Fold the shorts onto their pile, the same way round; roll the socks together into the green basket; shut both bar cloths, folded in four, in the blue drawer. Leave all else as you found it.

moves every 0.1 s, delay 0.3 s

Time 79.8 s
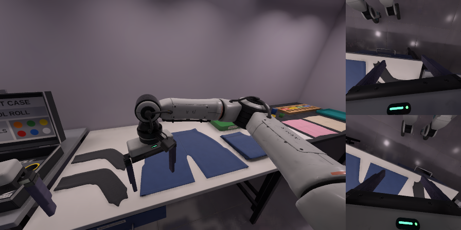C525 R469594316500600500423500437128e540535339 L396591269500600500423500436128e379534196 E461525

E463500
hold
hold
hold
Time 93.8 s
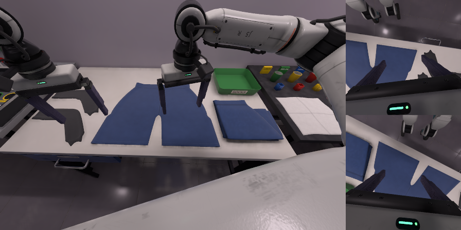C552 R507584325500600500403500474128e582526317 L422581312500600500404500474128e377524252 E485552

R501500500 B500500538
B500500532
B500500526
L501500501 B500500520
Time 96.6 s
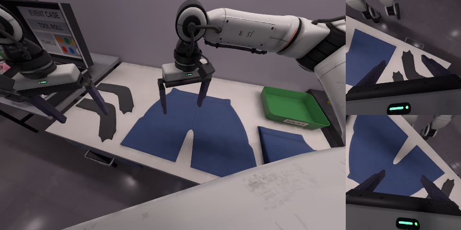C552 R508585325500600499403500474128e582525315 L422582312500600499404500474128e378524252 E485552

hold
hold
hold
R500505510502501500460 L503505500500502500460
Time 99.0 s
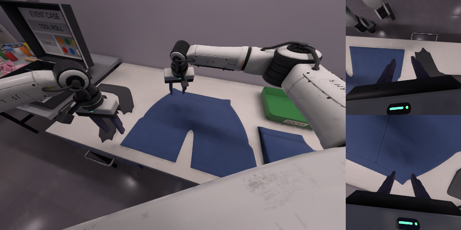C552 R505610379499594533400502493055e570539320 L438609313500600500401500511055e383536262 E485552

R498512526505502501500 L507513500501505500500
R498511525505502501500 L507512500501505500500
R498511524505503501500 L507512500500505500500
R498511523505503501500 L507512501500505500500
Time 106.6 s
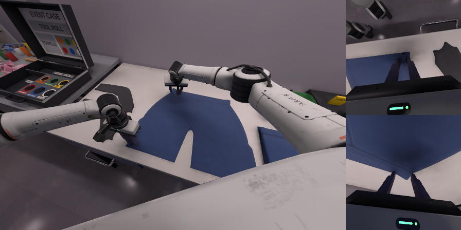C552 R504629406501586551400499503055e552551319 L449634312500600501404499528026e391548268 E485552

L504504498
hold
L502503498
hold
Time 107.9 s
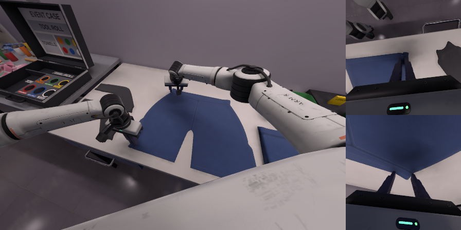C552 R504629406501586551400499503055e552551319 L451634312499600500404499528011e392548269 E485552

hold
hold
hold
R500501500
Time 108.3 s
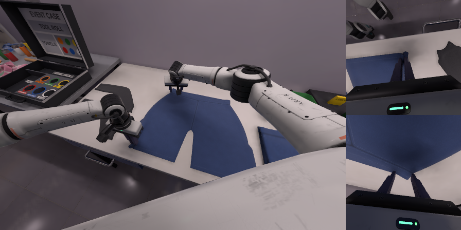C552 R504629406501586551400499503055e552551319 L452634312500600500404500528008e392548269 E485552

R500502500
R500503500
R500503501
R500503501
R500503500
R500503500
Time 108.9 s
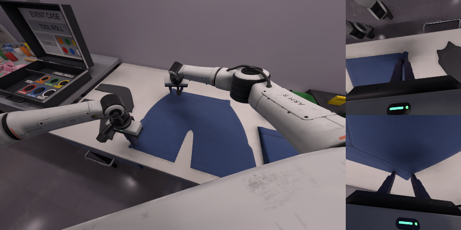C552 R504630406501586551400499503055e552551319 L452634312500600500404500528008e392549269 E485552

hold
R500502500
R500503500
R500503500
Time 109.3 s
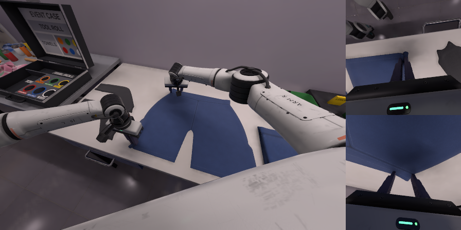C552 R504631406501586551400499503055e552552318 L452634312500600500404500528008e392549269 E485552

R500503501
R500503500
R500503500
R500504500
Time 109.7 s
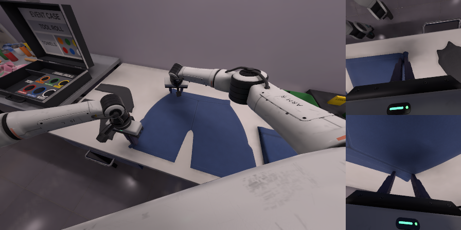C552 R504632406501586551400499503055e552553318 L452634312500600500404500528008e392549269 E485552

R500505500
R500501500 L500500501500500500500
hold
L500501500
hold
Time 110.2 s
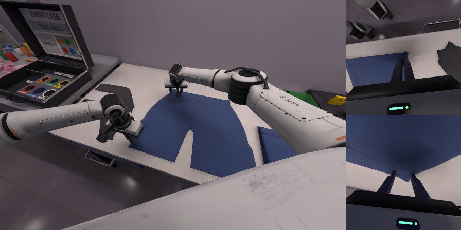C552 R504632406501586551400500503055e551553318 L452634312500600500404500528008e392549270 E485552

hold
hold
hold
R500502501
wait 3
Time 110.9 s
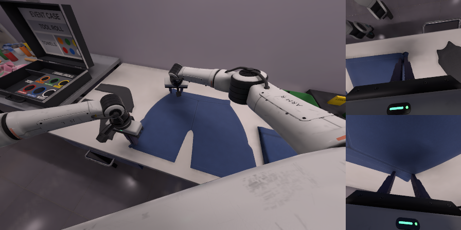C552 R504632406501586551400500503055e551553318 L452634312500600500404500528007e392548269 E485552

R500503501
hold
hold
R500503501500500500490
R502503500500500500490
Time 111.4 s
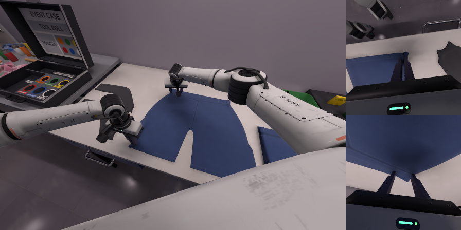C552 R504632406501586551400500503055e551553318 L452634312500600501404500528007e392548269 E485552

R504503500500500500490
R504503501500500501490
R504503501
R504503500
hold
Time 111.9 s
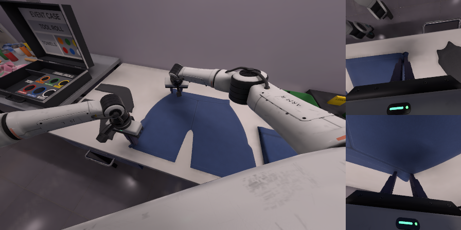C552 R504632406501586551400500503045e552553318 L452634312500600500404500528007e392548269 E485552

hold
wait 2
R502503500499500500490
R504502500499500499490
R505502500500500500497
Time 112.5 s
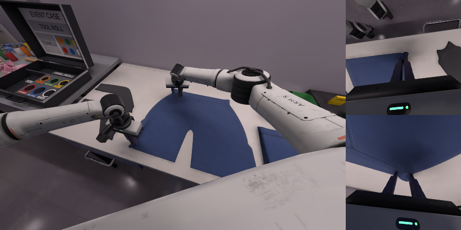C552 R505632406500586551400499502039e553553319 L452634312500600500404500528007e392548269 E485552

R505502500
R505502500
hold
hold
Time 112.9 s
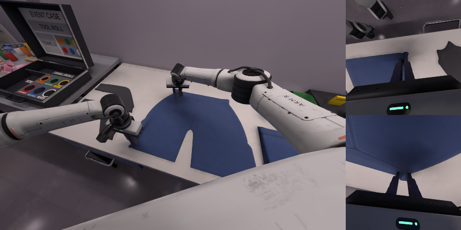C552 R506632406500586551400499502027e555552319 L452634312500600500404500528007e392548269 E485552

hold
R502502500500501499490
R504502500500501499490
R505502500499500500490
R506502501
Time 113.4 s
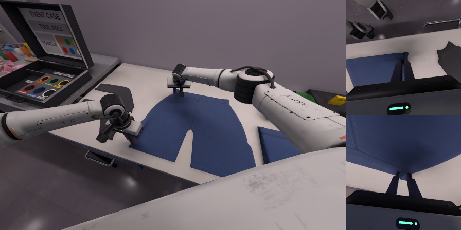C552 R507632406500586551400499502027e556552319 L452634312500600500404500528007e392548269 E485552

hold
R503502501500500499495
hold
hold
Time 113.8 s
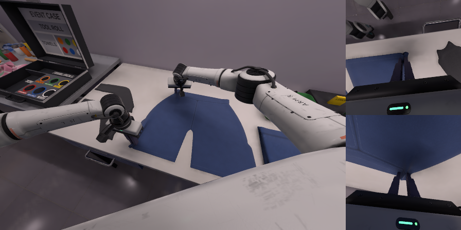C552 R508632406500586550400499502017e557552319 L452634312500600500404500528007e392548269 E485552

hold
hold
hold
hold
R502502501500501500494
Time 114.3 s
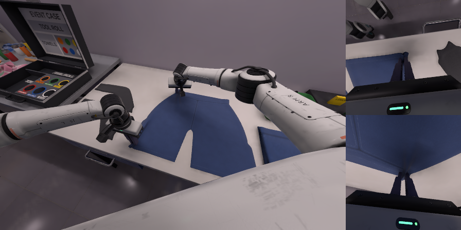C552 R509632406501586550400499502012e557552319 L452634312500600501404500528007e392548269 E485552

R503502501500501500494
R504502501
R505502501
hold
hold
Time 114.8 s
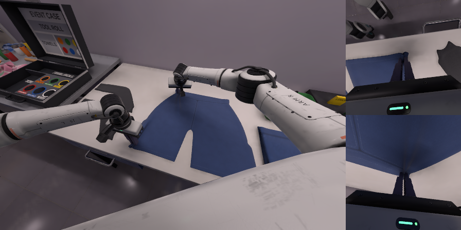C552 R509632406500586550400499503005e557552319 L452634312500600501404500528007e392548269 E485552

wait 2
R503498501 L501494501
R503494501500501499500 L502487501
R503491501 L502483500
R502490500499501499500 L503483500
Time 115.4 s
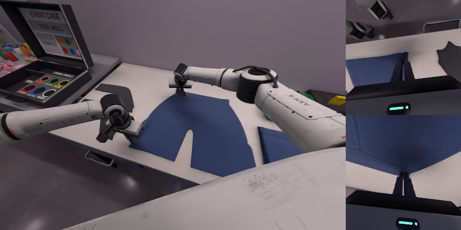C552 R509632406500586550400499503005e558552319 L452634312500600501404500528007e392548269 E485552

R502490499499502500500 L504483500
R502490500499502500500 L505484500
R503490500 L505484500499500500500
R503490499499501499500 L505483500
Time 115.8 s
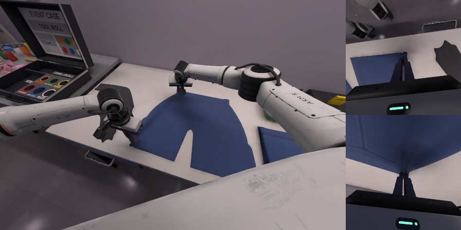C552 R510629405502587549400500504005e558550319 L453627312500600501404499528007e392545270 E485552

R504491499 L506483499
R503490499499501500500 L507483499
R504489499499502500500 L509483499
R504489499499502500500 L510483498
